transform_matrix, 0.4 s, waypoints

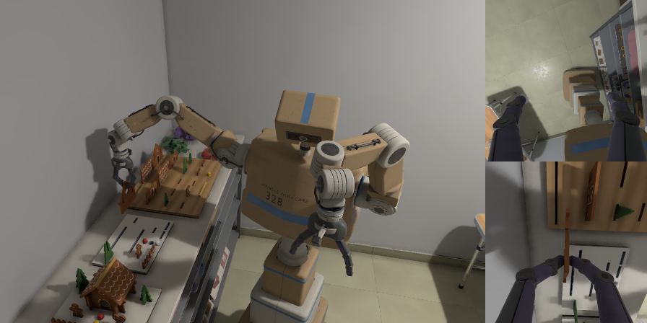R 152 -737 160, 1 0 -100, -31 95 0, 1, tips 0 -9 145, 0 9 146. L 399 187 400, 0 0 -100, 0 -100 0, 126, tips 0 75 146, 0 -74 147. Base. Camera 1103 314 1094, -76 -39 -51, -47 88 3
right matrix: -0.952 -0.306 0.005 0.152 -0.306 0.952 0.004 -0.737 -0.006 0.002 -1.000 0.160; gripper: 0.001; thumb: 0.000 -0.009 0.145; index: 0.000 0.009 0.146
left matrix: 1.000 0.000 -0.002 0.399 0.000 -1.000 0.002 0.187 -0.002 -0.002 -1.000 0.400; gripper: 0.126; thumb: 0.000 0.075 0.146; index: 0.000 -0.074 0.147
base: 0.000 0.000 0.000

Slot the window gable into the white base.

right matrix: -0.954 -0.299 0.019 0.256 -0.299 0.954 0.020 -0.673 -0.024 0.013 -1.000 0.155; gripper: 0.000; thumb: 0.000 0.002 0.140; index: 0.000 -0.007 0.138
